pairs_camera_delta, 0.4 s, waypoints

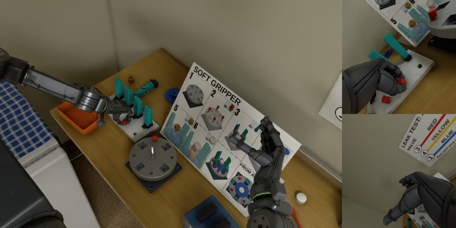R 164 34 683, -55 -75 37, 81 -35 47, 81, tips 13 -10 103, 18 89 104, 3 90 105, -11 90 102, -24 88 86. L -172 26 1217, 5 60 80, -86 44 -27, 10, tips 13 -26 105, 20 -49 106, 5 -48 106, -8 -34 55, -18 -33 49. Base. Camera 998, 0 -62 -78

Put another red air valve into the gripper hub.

R: position x=+0 y=+0 z=+0 rotation rx=+0.0 ry=+0.1 rz=+0.0 | L: position x=+20 y=-16 z=-51 grip=-10 thumb thumb_x=+1 thumb_y=-13 thumb_z=-4 index index_x=-1 index_y=+6 index_z=-2 middle middle_x=+0 middle_y=+5 middle_z=-3 ring ring_x=+0 ring_y=+0 ring_z=-3 little little_x=+0 little_y=+0 little_z=-1 | base forward=+0 left=+0 turn_left=+0.0
